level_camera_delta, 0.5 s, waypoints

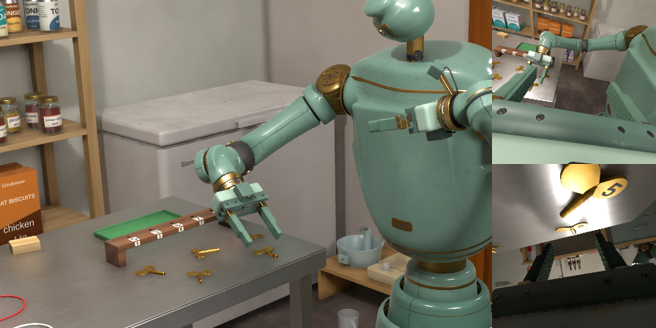R 7 603 1597, 46 57 -68, 82 0 57, 64. L 270 353 1525, -64 25 73, 76 1 66, 110. Camera 637, -1 27 96, 100 4 0

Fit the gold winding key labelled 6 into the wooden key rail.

R502521498500501500500
